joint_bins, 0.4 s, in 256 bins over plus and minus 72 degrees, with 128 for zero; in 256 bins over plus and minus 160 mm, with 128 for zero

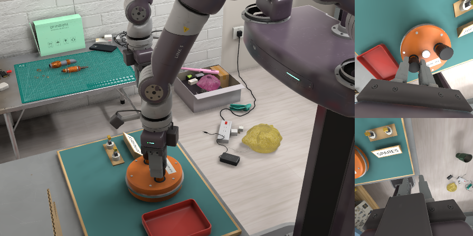R joints 13 31 26 107 0 17 -13, 394 -263 152, -1 0 -100, 1 -100 0, 26. L joints -23 49 26 79 1 26 167, 459 17 94, 0 -1 -100, -59 -81 0, 27. Torso joints 813. Base. Camera 718 757 755, -32 -77 -56, -92 39 -1

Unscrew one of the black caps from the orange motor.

128 128 128 128 128 128 128 70 128 128 128 128 127 129 130 100 128 128 128 128
